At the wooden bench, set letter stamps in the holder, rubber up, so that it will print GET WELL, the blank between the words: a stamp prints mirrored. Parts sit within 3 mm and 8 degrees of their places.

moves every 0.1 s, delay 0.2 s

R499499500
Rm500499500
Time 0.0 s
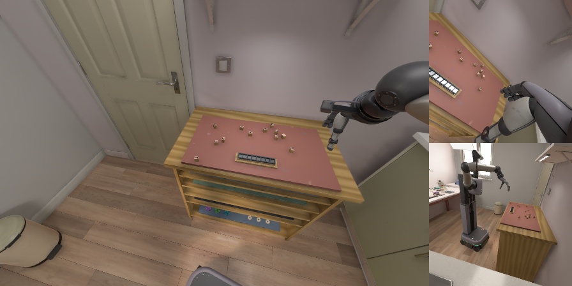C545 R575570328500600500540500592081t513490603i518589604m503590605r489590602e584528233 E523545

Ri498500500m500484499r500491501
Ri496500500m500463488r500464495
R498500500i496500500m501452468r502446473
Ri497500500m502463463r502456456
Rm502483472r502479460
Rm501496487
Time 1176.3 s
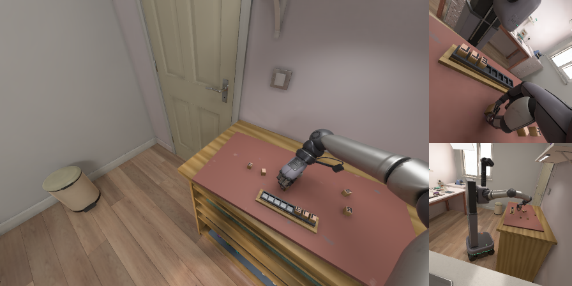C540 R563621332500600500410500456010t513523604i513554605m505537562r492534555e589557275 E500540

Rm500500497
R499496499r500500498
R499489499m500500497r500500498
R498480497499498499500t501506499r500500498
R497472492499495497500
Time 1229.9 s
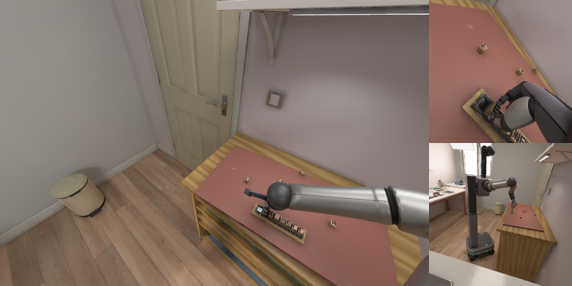C540 R547642321487598484556521580007t513525604i513552605m506537556r491535549e593557270 E500540

R499501500t500514496i499486495m500501498
Rt501512496i502488496r500500499
Rt501510497i501490497
Rt501509498i501492498
R499501499
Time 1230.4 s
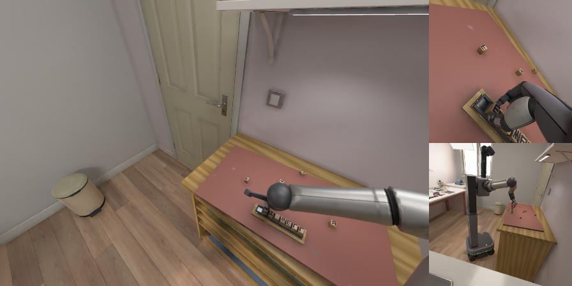C540 R547642321487598485556520580007t513525604i513552605m506538553r491536547e593557270 E500540

R499502499501500499500t501511497i501491497
R498502498504500496500t501510497
R497502497508500494500t501509497i501492497
R497502496510500492500
R496502496511500492500t502513496i502489496
R497502496509500493500t502519494i503483494
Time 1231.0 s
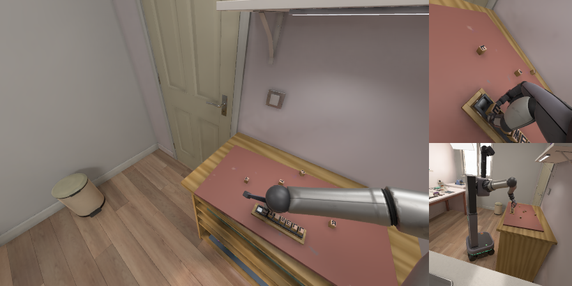C540 R546642320490599489557515581008t513524604i513552605m506538553r491536547e592557271 E500540

R497502498507501495500t502522492i503480492
R498501498
Ri504479492
hold
Rt503519493i504480492
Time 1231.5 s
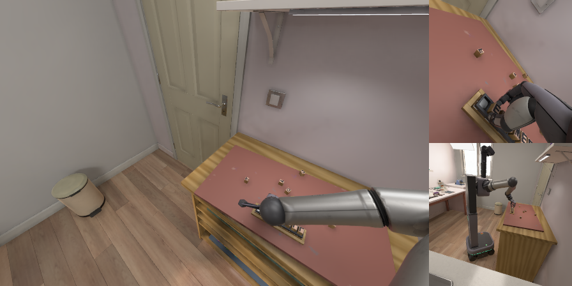C540 R546643320499600501558500582007t512526604i513552605m506538553r491536547e590557274 E500540

Rt502517494i503482493
Rt502515495i501484494
R498501500500499500500t501513496i498485495
Rt502512497i502487496
Rt501507498i501493498
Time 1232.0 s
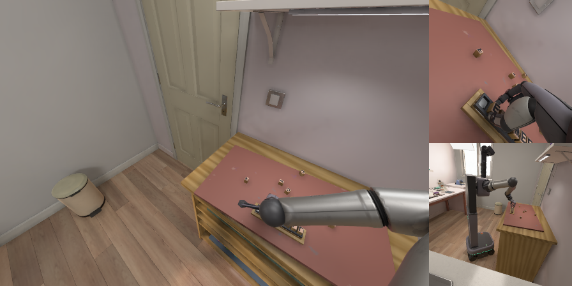C540 R546643320499600501558500581007t513526604i513552605m506538553r491536547e590557274 E500540

Rt500501500i500499500
R499500500t500499500i500501500
Rt500497500i500502500
R499499500t500496500i500503500
Ri500503500
Ri500503500m500500501r500499501
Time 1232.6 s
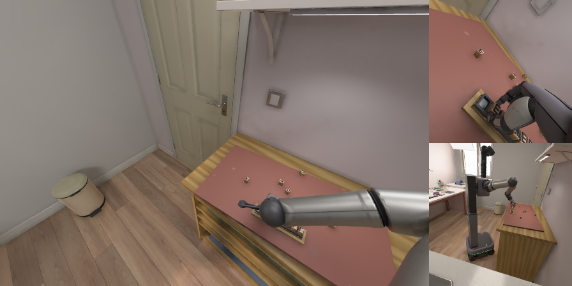C540 R546643320499600501557499582010t512523604i513554606m506538553r491536547e590557274 E500540

Rm500499505r500499504
Rm500498506r500498505
Rm500499506r500498505
Rm499500505r500499505
hold
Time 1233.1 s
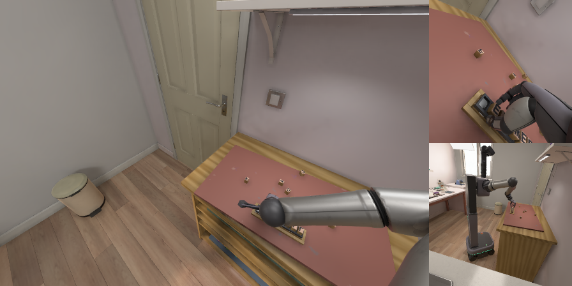C540 R546643320499600501557500582014t512520604i513558606m506537557r492535550e590556274 E500540

hold
Rm500500501r500500501
Rm500500501
Rt500496501i500503500
Rt500488501i500512500
Rt500484500i500516500
hold
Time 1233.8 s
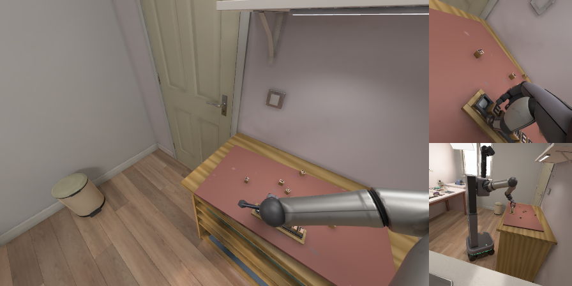C540 R546643320499600501557500582015t512520604i513559606m505536562r492534555e590556274 E500540

hold
R499496499
R500492499
R502487501500501500500
R506484505500503499500
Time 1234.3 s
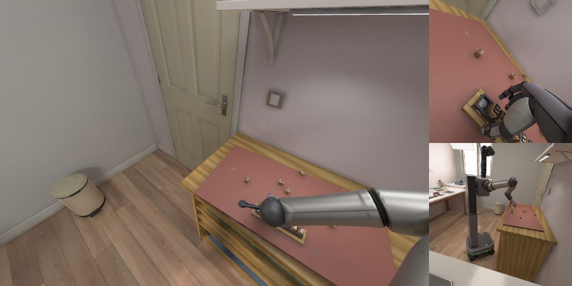C540 R546642320499600501557500582039t512504604i513575606m505536562r492534555e590556274 E500540

R517483514500506499500
R529485523500510499500
R542490532499514500500
R551497538499517500500
R554503541499518500500e502508502
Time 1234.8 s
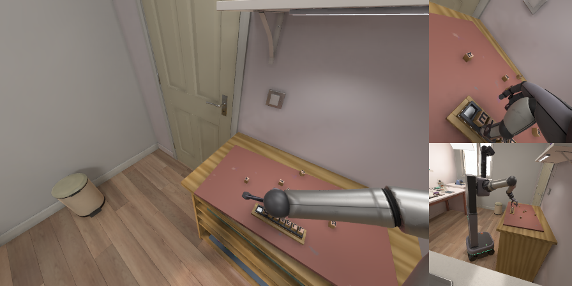C540 R551637323500600501562499578039t512504604i513575606m505536562r492534555e592554270 E500540

R553507540500518499500
R545507534500515499500
R535506526500512499500
R521503516
hold
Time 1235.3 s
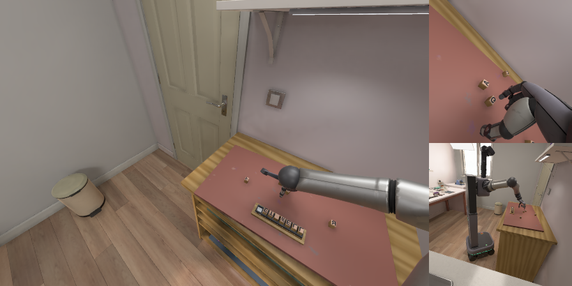C540 R572638339500600500579500561039t512504604i513575606m505536562r492534555e592557270 E500540

R502500502501501500500
R500499500
hold
hold
R499505500t501509500i500494500
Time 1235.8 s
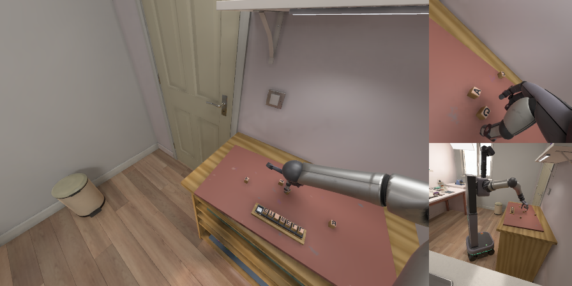C540 R578639344500600500583500556039t512504604i513575606m505536562r492534555e591557272 E500540

R499512501500501500500t501513500i500489500
R499517501t500512500i500489500
R499517501t500511500i500489500
R499514501t500508500i500488500
R499510500t500508500i500494500
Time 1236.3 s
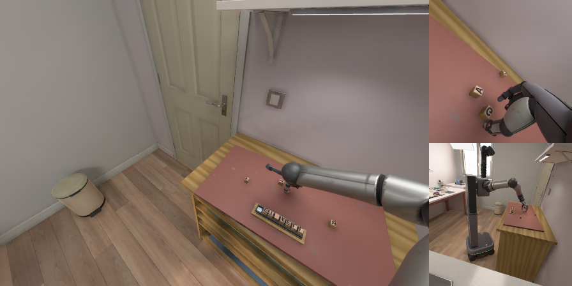C540 R578642344500600500584500555024t513514604i513566606m505536562r492534555e590558274 E500540

R499506499t500502500i500494500
Rt500503500
Rt500502499i500494498
Rt500502500i500499499
hold
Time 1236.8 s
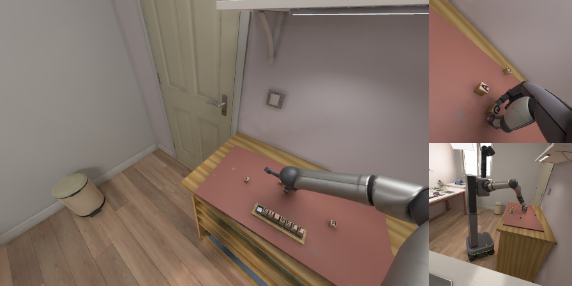C540 R578646344500600500584500555011t513522604i513555606m505536562r492534555e589560276 E500540

Rt500501500
Rt500504499i500495499m500500499r500500499
Rt500506498i501492498m500500497r500500497
R499495500
R499488500m500500497
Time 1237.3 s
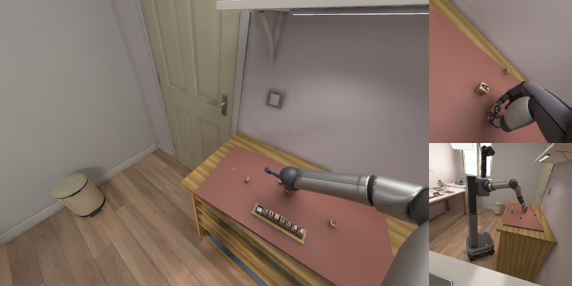C540 R578646344500600500584500555009t513524604i513554605m505536562r492534555e589560276 E500540

R495480497499499500500m500500497r500500498
R486472492497496500500t501506499r500500498
R470470483494491500500m500500497r500500498e503487489
R451473474491485501500e499486493
R436482466488480501500m500500498r500501498e493485501
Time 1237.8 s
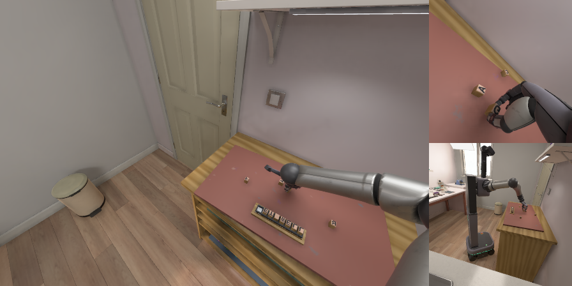C540 R577641343500600499583501556008t513524604i513552605m505537558r492534551e590557274 E500540

R427492461486477500500e484484511
R429499461486478499500e479486518
R440503467488481499500
R458504476491486499500
R477503486
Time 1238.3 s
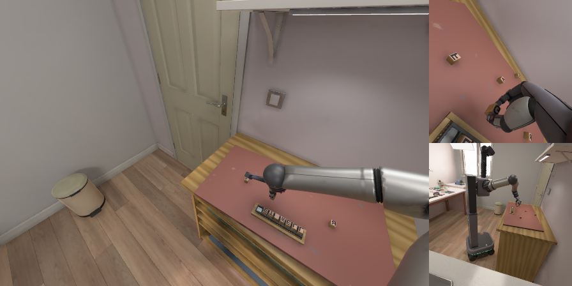C540 R552634330502599483565512575008t513524604i513552605m505537555r492535549e586551276 E500540

R490501494
hold
hold
hold
R498504500498500501500
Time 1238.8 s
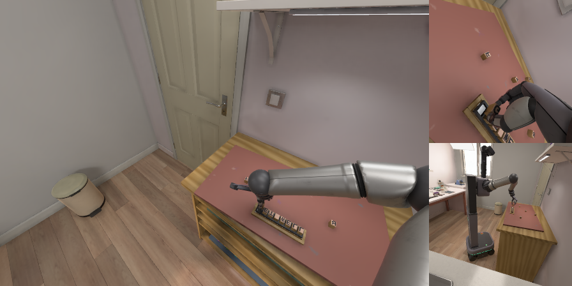C540 R542636324505597476555517581008t513524604i513552605m505537555r492535549e581549280 E500540

R498509500497500501500
R498511500497500501500
R499511500
R499508500
R499506500
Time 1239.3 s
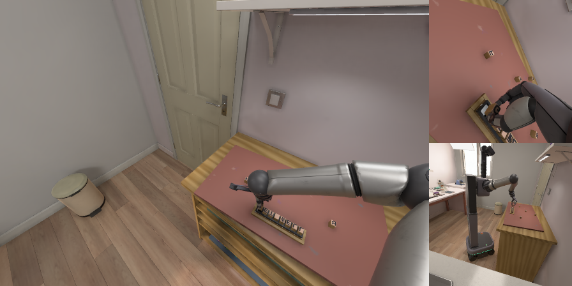C540 R541638324504596473555520581008t513524604i513552605m505537555r492535549e581550281 E500540

R499504501501500501500
R500502501502501503500
R502501500504502508500
R504502499505503513500
R503502498504502513500
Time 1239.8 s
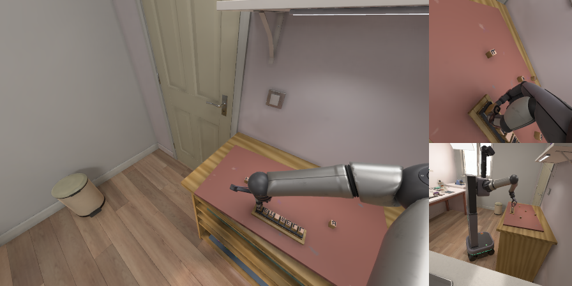C540 R541641324502597474555521581008t513524604i513552605m505537555r492535549e581552282 E500540

R502502498502502510500
R500502499501501506500
hold
hold
hold
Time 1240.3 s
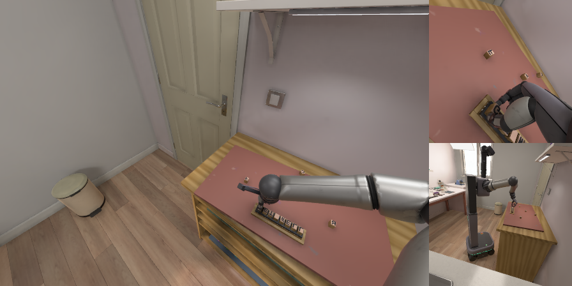C540 R542642324487597478554525580008t513524604i513552605m505537555r492535549e588555276 E500540

R500500499500499500500t501509498i501493498m500501499r500501500
R500501499501498500500t501516495i502486495
R499502499t502521492i503480492r500501499
R499502499t502521492m500500499
hold
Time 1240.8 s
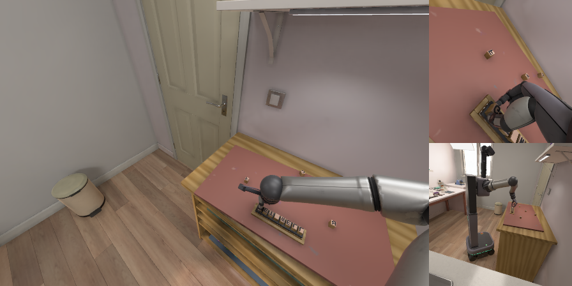C540 R542642324486597479553525581008t513525604i513552605m505538554r492535549e588555275 E500540

Ri504480492m500500499r500500499
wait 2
R499501499502499499500t501520493i503481493
R499501499503499498500t501519493i503482493
R498501498503499497500t501518494i503483494
R498501498503500497500t501517494i503484494
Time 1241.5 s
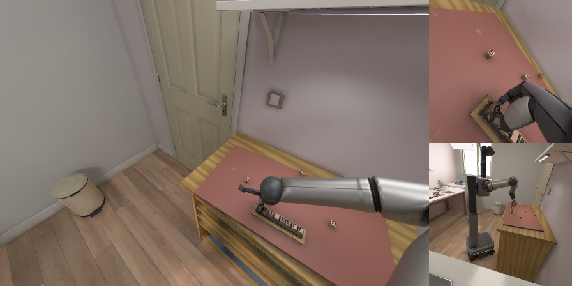C540 R542642324487597480552524582007t513525604i513551605m505538553r492536547e589555275 E500540

Rt501515495i503486495
R499501499
Rt501513496i502487495
Rt500513496
Rt500514496i501486495
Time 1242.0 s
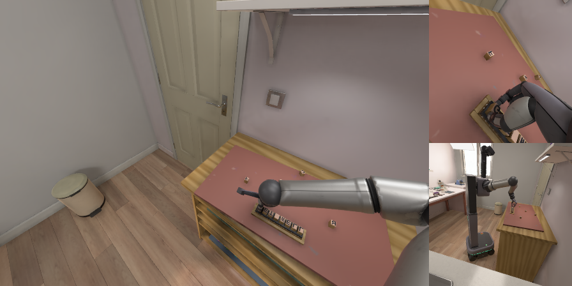C540 R542642324490598484553519583007t514525604i514552605m505538553r492536547e588555276 E500540

Rt500517495i502483494
R499501499t502522492i503482493
R499501499500500499500
R499502499502499498500t502520493i503485494
R498502498505499495500t502518494i503486495
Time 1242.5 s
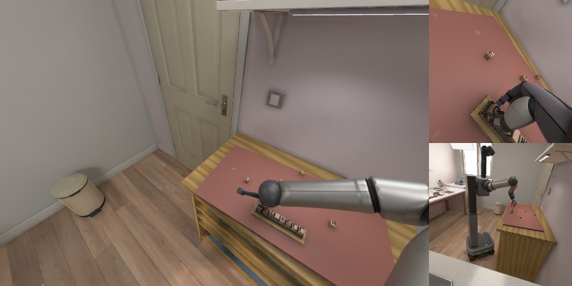C540 R542642324490598484553519583008t513524604i513551605m505537553r492536547e588555276 E500540

R497502497508499493500t501518494i502488496e497503506
R496502496509499492500
R497502497508498492500
R498502498506499494500
R498503498504499496500t501517495i502486495
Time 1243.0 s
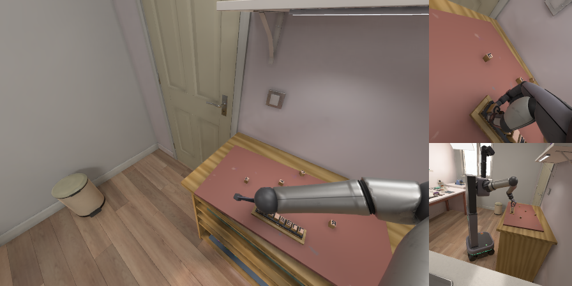C540 R542643323498600493553507585008t513524604i513551605m505537553r492536547e587555278 E500540

Rt501515495
hold
Ri502486495
hold
Ri503484494
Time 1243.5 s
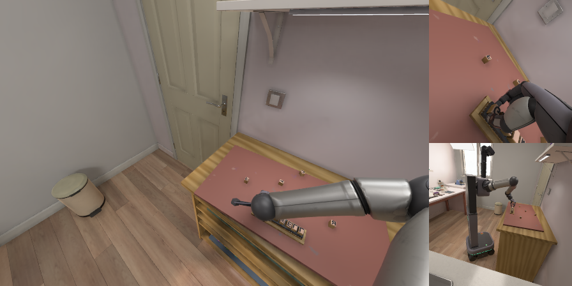C540 R542643323503600499552499585007t513525604i513552605m505537553r492536547e585555280 E500540

Rt501518494
Ri503482493
Rt501519494i503482493
Rt502520493i504481492
Rt501511497i502489496
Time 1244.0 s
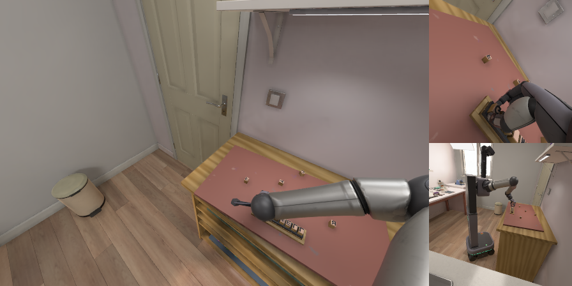C540 R541643323503600499552499585007t513525604i513552605m505537553r492536547e585555280 E500540

R499501499t500501500i498499500
Rt499499500i495501500
R499500500t500498499i498503500
Rt500497500i499502499
hold
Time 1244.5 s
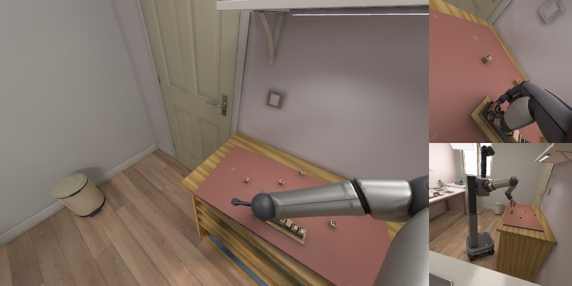C540 R542643323503600499552500585009t513525604i514556606m505538553r492536547e585555279 E500540

hold
hold
Ri500501500m500499502r500499502
Rm500499504r500499503
Rm500499505r500499504
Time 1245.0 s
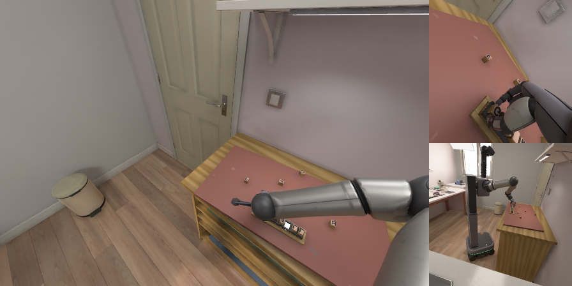C540 R541643323503600498552500585014t513520604i513556605m505537553r492536547e585555279 E500540

Rr500499503
Rr500500502
Rm500500501r500500502
Rt500500501m500500501
Rt500501500m500500501
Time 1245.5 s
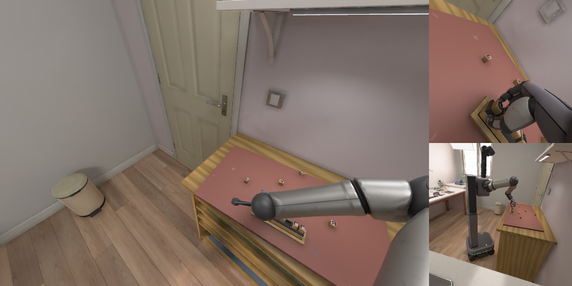C540 R542643323503600498552500585015t513520604i513559605m505536558r492534552e585555279 E500540

Rt500501500m500500502
hold
Ri500499500r500500501
Rt500501500
hold
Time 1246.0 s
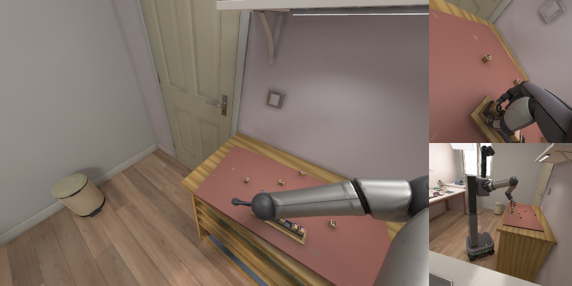C540 R541643323503600498552500585015t513519605i513558605m505536560r492534553e585555279 E500540

hold
Rm500500501
hold
Rr500499501
hold
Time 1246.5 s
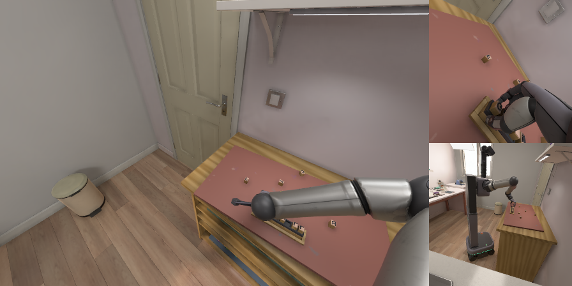C540 R541643323503600498552500585015t513520605i513559605m505536561r492534554e585555279 E500540

hold
Rm500501501
Ri500499500
hold
Rr500500501
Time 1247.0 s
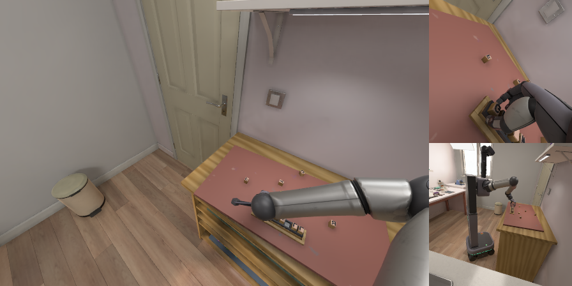C540 R541643323503600498552500585015t513520605i513559605m505536561r492533555e585555279 E500540

hold
hold
hold
hold
hold
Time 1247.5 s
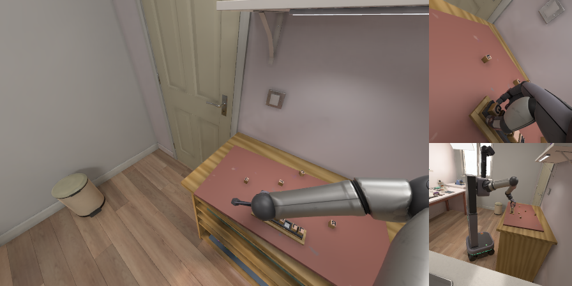C540 R541643323503600498552500585016t513520605i513559605m505537562r492533556e585555279 E500540

hold
hold
hold
hold
hold
